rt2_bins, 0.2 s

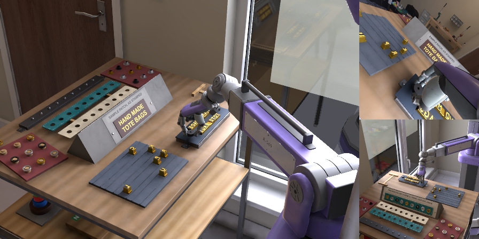R 590 -291 42, -1 0 -100, 97 24 -1, 20, tips 14 29 122, 23 63 123, 6 65 123, -8 29 64, -17 31 57. Base. Camera -88 932 1021, 42 -72 -55, -86 -51 1

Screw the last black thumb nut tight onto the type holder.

0 128 128 128 127 128 47 239 128 128 128 128 128 128 128 128 128 128 128 128 128 128 128 128 128 128
